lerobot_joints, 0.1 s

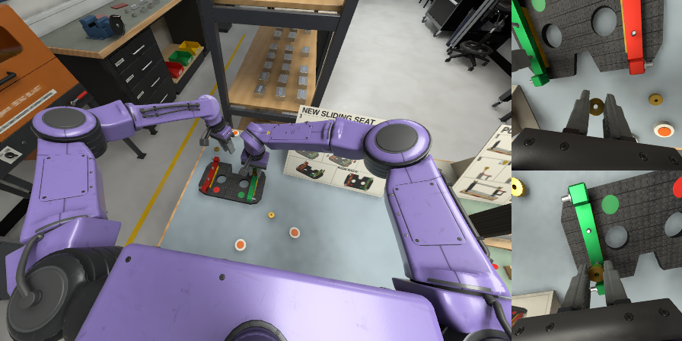R joints 100 -2 61 77 87 75 -124, 478 70 76, 0 0 -100, 10 100 0, 23. L joints 100 41 61 84 -47 -73 27, 564 198 98, -2 -23 -97, 44 87 -21, 23. Torso joints 824. Base. Head 9 58. Camera 118 11 675, 52 8 -85, 16 -99 0
{"right_j1.pos": 99.6, "right_j2.pos": -1.8, "right_j3.pos": 60.6, "right_j4.pos": 76.9, "right_j5.pos": 86.7, "right_j6.pos": 75.3, "right_j7.pos": -123.5, "right_grip.pos": 25, "left_j1.pos": 100.1, "left_j2.pos": 41.4, "left_j3.pos": 60.9, "left_j4.pos": 83.7, "left_j5.pos": -46.6, "left_j6.pos": -72.8, "left_j7.pos": 27.3, "left_grip.pos": 25, "t1.pos": 824.2, "forward.pos": 0.0, "left.pos": 0.0, "turn_left.pos": 0.0, "pan.pos": 9.0, "tilt.pos": 58.1}

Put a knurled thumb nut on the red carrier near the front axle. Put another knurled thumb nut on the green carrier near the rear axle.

{"right_j1.pos": 99.3, "right_j2.pos": -1.9, "right_j3.pos": 60.5, "right_j4.pos": 76.7, "right_j5.pos": 86.6, "right_j6.pos": 75.0, "right_j7.pos": -123.7, "right_grip.pos": 0, "left_j1.pos": 103.6, "left_j2.pos": 44.6, "left_j3.pos": 54.6, "left_j4.pos": 84.6, "left_j5.pos": -34.3, "left_j6.pos": -76.2, "left_j7.pos": 53.2, "left_grip.pos": 0, "t1.pos": 824.9, "forward.pos": 0.0, "left.pos": 0.0, "turn_left.pos": 0.0, "pan.pos": 9.0, "tilt.pos": 58.1}
